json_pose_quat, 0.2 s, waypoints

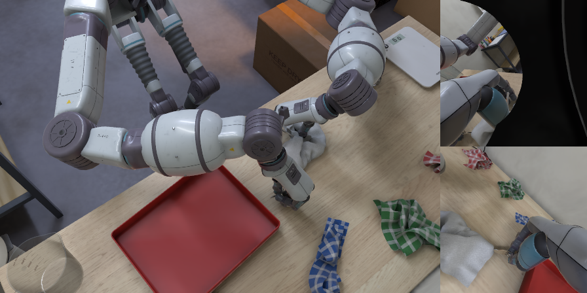R 846 -113 883, -17 -5 -98, 94 28 -18, 0, tips 21 47 153, 29 66 155, 6 58 149. L 710 22 872, 0 0 -100, 65 76 1, 43, tips 21 -27 153, 30 -89 154, 6 -89 154. Base. Camera 1069 -467 1790, -41 29 -87, 58 82 0
{"right": {"position": [0.846, -0.113, 0.883], "rotation": [0.053, -0.595, -0.799, 0.071], "gripper": 0.000, "thumb": [0.021, 0.047, 0.153], "index": [0.029, 0.066, 0.155], "middle": [0.006, 0.058, 0.149]}, "left": {"position": [0.710, 0.022, 0.872], "rotation": [0.002, 0.343, 0.939, 0.002], "gripper": 0.043, "thumb": [0.021, -0.027, 0.153], "index": [0.030, -0.089, 0.154], "middle": [0.006, -0.089, 0.154]}, "base": [0.000, 0.000, 0.000]}

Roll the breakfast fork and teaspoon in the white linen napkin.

{"right": {"position": [0.854, -0.109, 0.883], "rotation": [0.053, -0.570, -0.817, 0.069], "thumb": [0.013, 0.077, 0.139], "index": [0.029, 0.049, 0.148], "middle": [0.007, 0.046, 0.142]}, "left": {"position": [0.711, 0.022, 0.872], "rotation": [0.002, 0.344, 0.939, 0.002], "gripper": 0.041, "thumb": [0.021, -0.026, 0.153], "index": [0.030, -0.088, 0.155], "middle": [0.006, -0.090, 0.154]}, "base": [0.001, 0.000, 0.000]}
